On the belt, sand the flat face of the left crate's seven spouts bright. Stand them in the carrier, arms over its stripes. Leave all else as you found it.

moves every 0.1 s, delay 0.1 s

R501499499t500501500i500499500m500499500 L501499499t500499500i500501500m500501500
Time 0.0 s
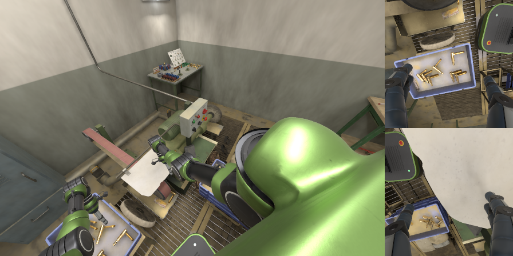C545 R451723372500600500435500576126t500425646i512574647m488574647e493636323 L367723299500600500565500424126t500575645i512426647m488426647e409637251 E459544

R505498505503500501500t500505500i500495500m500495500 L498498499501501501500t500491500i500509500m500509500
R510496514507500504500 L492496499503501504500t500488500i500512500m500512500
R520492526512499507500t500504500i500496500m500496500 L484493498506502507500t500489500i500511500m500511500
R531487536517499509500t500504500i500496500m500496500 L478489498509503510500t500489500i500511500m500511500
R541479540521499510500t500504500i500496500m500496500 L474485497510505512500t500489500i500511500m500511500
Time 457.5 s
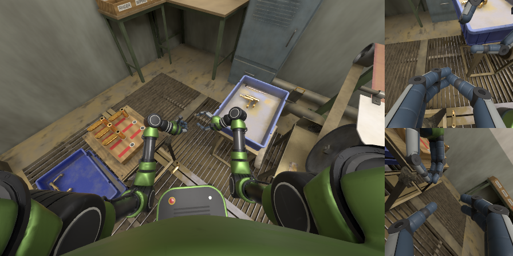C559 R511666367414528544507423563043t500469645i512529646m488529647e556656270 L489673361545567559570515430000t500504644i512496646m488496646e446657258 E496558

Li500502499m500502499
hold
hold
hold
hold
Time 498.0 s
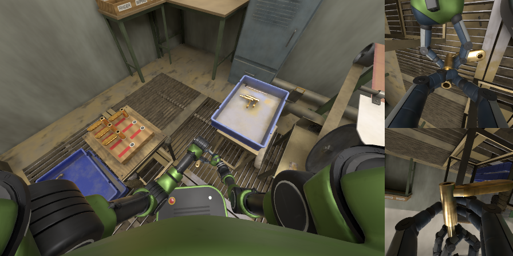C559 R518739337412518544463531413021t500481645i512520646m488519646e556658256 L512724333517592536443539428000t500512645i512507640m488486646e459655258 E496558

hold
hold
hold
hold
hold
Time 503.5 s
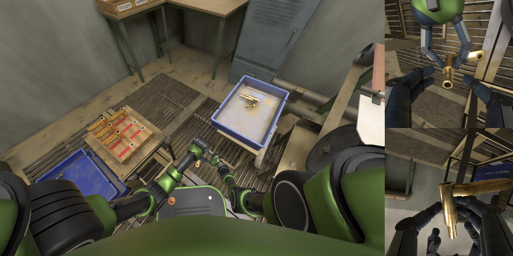C559 R518739337412518544463532413021t500481645i512519646m488520646e556658256 L512724333517592536443539428052t500535645i512466646m488466647e459655258 E496558

L494482496
L492476495501501500500
L492471494502502500500
R505496498502500499500 L493471495504506499500
R513490494506500497500 L497474498507510499500
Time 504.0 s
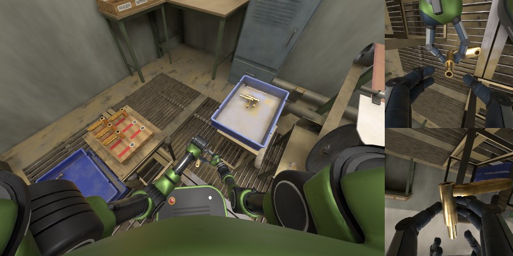C559 R518739337412518544463532413021t500481645i512519646m488520646e556658256 L510716331518591537442540429052t500535645i512466646m488466647e457656256 E496558

R524483488511499495500 L500479499509514499500
R534477481516498492500 L502481501511516499500
R540473476519496489500 L503482501512517498500
R543472471520495486500 L502481502512517498500
R544474468518495483500 L502481502512517498500
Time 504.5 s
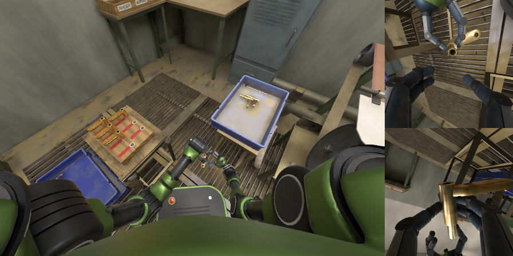C559 R528732332413519545468549419021t500481645i512519646m488520646e555658248 L510708332527586544431549447052t500535645i512466646m488466647e453657250 E496558

R545476466516495480500 L502480502512517499500
R546479466513496478500 L502480501512517499500
R547481467509497477500 L502480501513517499500
R549483468506498476500 L502479502513517498500
R551483469503499475500 L502479502512517498500
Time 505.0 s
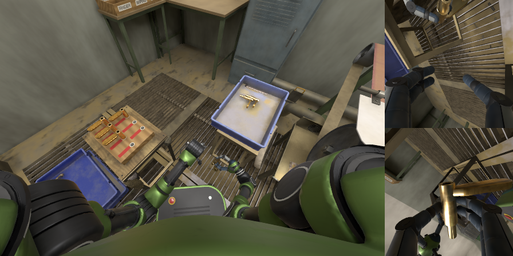C559 R546724319417533546489570429021t500481645i512520646m488520646e546657240 L511701333539578549423557472052t500535645i512466646m488466647e449658245 E496558

R553483470501500474500t500515495m500484494 L502478502512517498500
R554482471499501474500 L502479501512517499500
R555481472497503474500 L503478501512517499500
R556480473496504475500 L502478501512517499500
R557478474496505475500 L503478501512517499500
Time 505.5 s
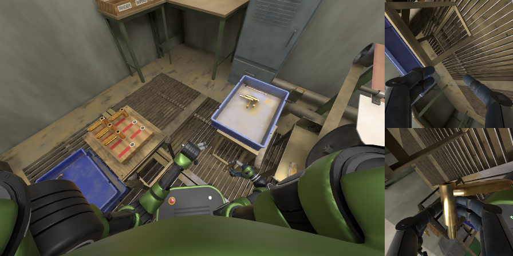C559 R567718309434559547512570430021t500481645i512520646m488520646e537656241 L513692333552569550420561499052t500535645i512466646m488466647e445658240 E496558

R557476475496505475500 L503478500512517499500
R556474477496506475500 L503478499513517499500
R555472478496506475500 L503478499513517498500
R555470480496506474500 L503478499513517498500
R554469481497506474500 L504478499512517499500
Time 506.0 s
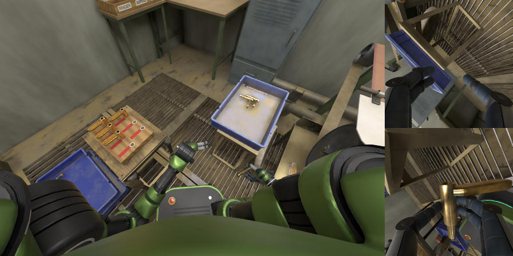C559 R589710300460578548528560425021t500481645i512520646m488520646e534656245 L514684334564561547424560527052t500535645i512466646m488466647e441658236 E496558

R553468483497505474500 L505478499512517499500
R551467484498505474500 L505479498512517499500
R549468485498504474500 L505479498513517499500
R546469487498503474500 L505478497513517499500
R544472488498502474500 L506478497513517499500
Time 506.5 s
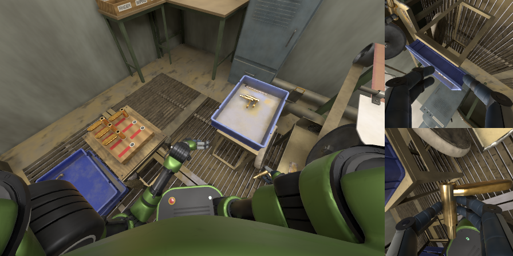C559 R610699293492588547541546421021t500481645i512520646m488520646e535656247 L517676333575553540434554552052t500535645i512466646m488466647e440658233 E496558

R542475490498500473500 L506479497513516498500
R540480492498498473500 L506479497513516498500
R538487494498497473500 L507480496513516498500
R534495496498495474500 L507479496513516499500
R531503498497492475500 L508479496513516499500
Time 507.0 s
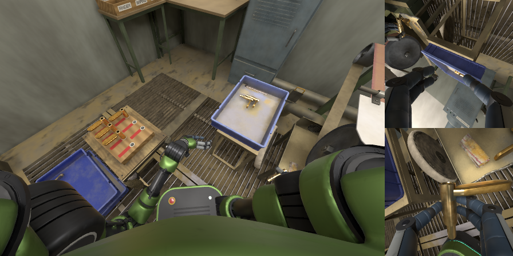C559 R626692290522587545554527421021t500481645i512520646m488520646e538657248 L519668332583545531449544574052t500535645i512466646m488466647e439658231 E496558

R527513501496490476500 L508479496514516499500
R523522503496487478500 L509479496514516498500
R522530502496485480500 L509480495514516498500
R524535498496484483500 L510480495514516498500
R530530490497487487500 L511480494514515498500
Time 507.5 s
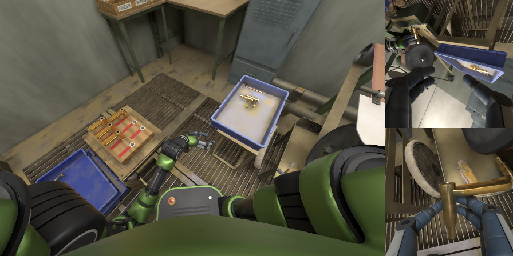C559 R637699291540579546571505430021t500481645i512520646m488519646e541657248 L523660330590540520467530589052t500535645i512466646m488466647e440658231 E496558

R537518481 L512480494514515499500
R539506477499496496500 L512481493514515499500
R536499477 L512481493514516499500
R528496481 L512483493513515499500
R521496485 L511484493511513498500
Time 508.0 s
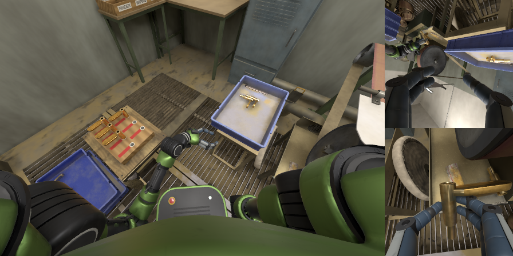C559 R650705285542576549577498437021t500481645i512520646m488519646e553658249 L528653328593536508486513598052t500535645i512466646m488466647e441658233 E496558

R514496489499500500500 L508488494509510499500
R508497493
hold
R501497498
hold
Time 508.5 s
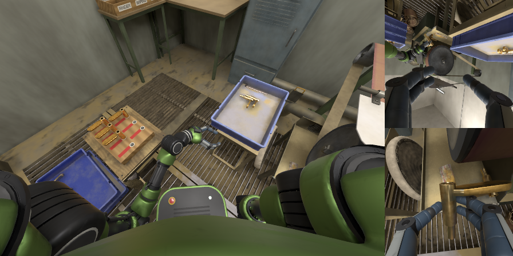C559 R655705281542577548578498437021t500481645i512520646m488519646e560658248 L531649326594535501497504600052t500535645i512466646m488466647e442658235 E496558

hold
R500498499500500499500
hold
L499499498
hold
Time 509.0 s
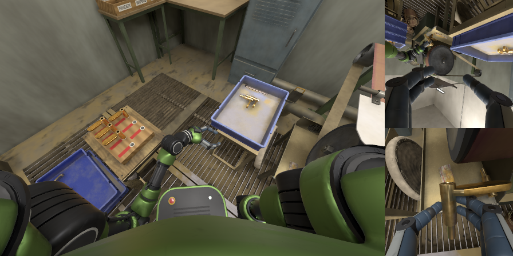C559 R656705281542577548578497437021t500481645i512520646m488519646e560658248 L531649326594535501497503600052t500535645i512466646m488466647e442658235 E496558

hold
hold
hold
Rt500519493i500481493m500482493
Rt500527487i500475489m500475489
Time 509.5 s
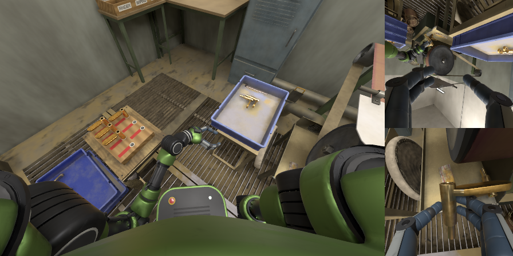C559 R655705281542577548578497437021t500481645i512520646m488519646e560658248 L531649326594535501497504600052t500535645i512466646m488466647e442658235 E496558

Rt500528486i500474488m500474488
Rt500529486i500473488
Rm500474488
hold
hold
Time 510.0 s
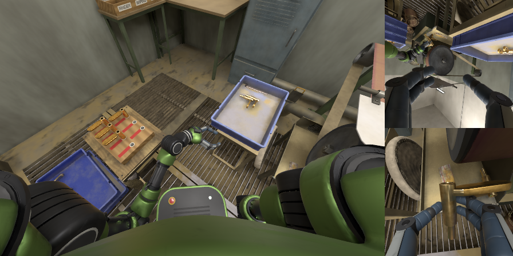C559 R655705281542577548578497437020t500481645i512519646m488519646e560658248 L531649326594535501497504600052t500535645i512466646m488466647e442658235 E496558

hold
hold
R498497500
hold
hold
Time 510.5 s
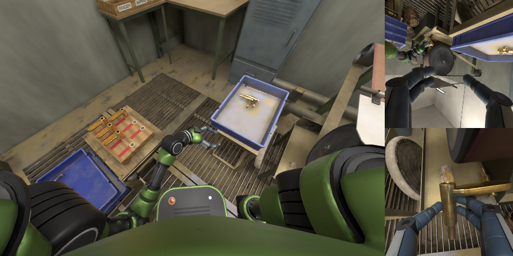C559 R655705281542577548578497437020t500481645i512519646m488519646e560658248 L531649326594535501497504600052t500535645i512466646m488466647e442658235 E496558

hold
hold
hold
hold
hold
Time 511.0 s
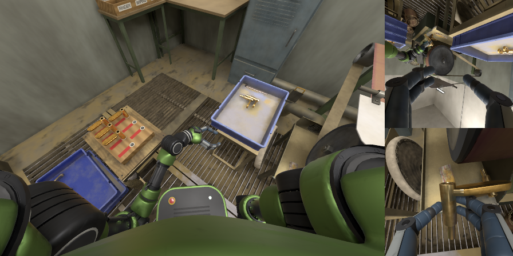C559 R655704281542577548578497437020t500481645i512519646m488519646e559658248 L531649326594535501497504600052t500535645i512466646m488466647e442658235 E496558

hold
hold
hold
hold
hold
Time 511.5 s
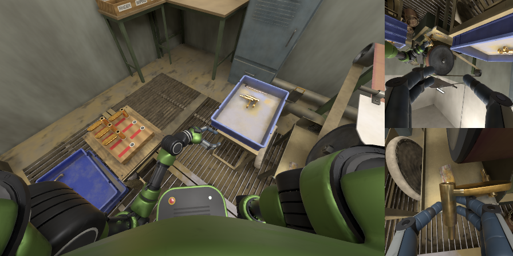C559 R655704281542577548578497437020t500481645i512519646m488519646e559658248 L531649326594535501497504600052t500535645i512466646m488466647e442658235 E496558

hold
hold
hold
hold
hold
